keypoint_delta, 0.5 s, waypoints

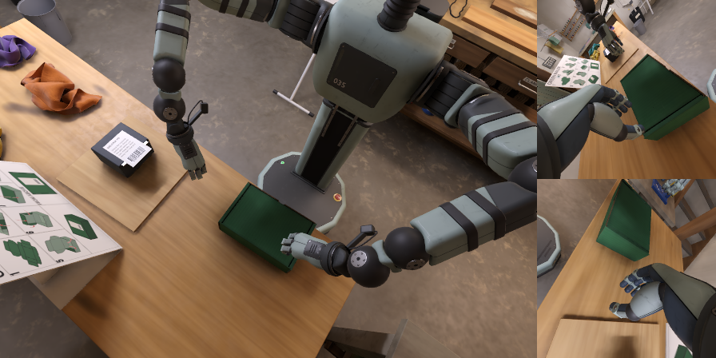R -129 700 383, -9 98 20, 49 22 -84, 30, tips 13 18 104, 18 60 105, 4 61 105, -11 62 102. L 151 648 140, 2 100 7, 90 1 -43, 36, tips 13 -15 105, 17 -64 105, 3 -63 105, -11 -64 102. Base. Camera 805, 10 89 44, 99 -11 0

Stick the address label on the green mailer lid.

R443527487394431524399468565t500500500r500499500 L500500500504500498496500502t500500500m500500501r500500500 B500500500
